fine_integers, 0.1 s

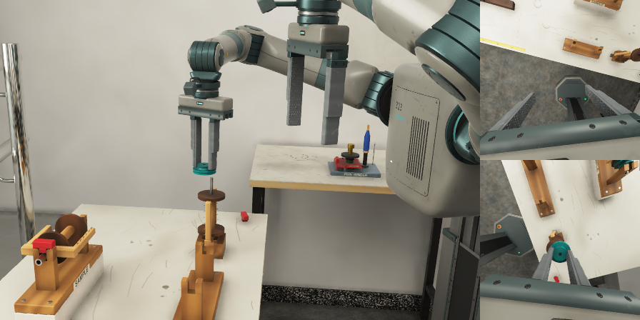R 550 -220 1097, 1 0 -100, 77 -64 0, 34. L 424 200 1278, 0 0 -100, 13 -99 0, 128. Base. Camera 697 1009 1461, -18 -94 -28, -98 18 3
54967,-21967,109692,-28436,-13328,-97,3406,42387,19973,127850,31337,1977,16,12800,0,0,0

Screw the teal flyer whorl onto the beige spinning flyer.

53980,-22194,109399,-28439,-13329,-98,2420,42381,19982,127851,31337,1976,13,12800,4,0,1
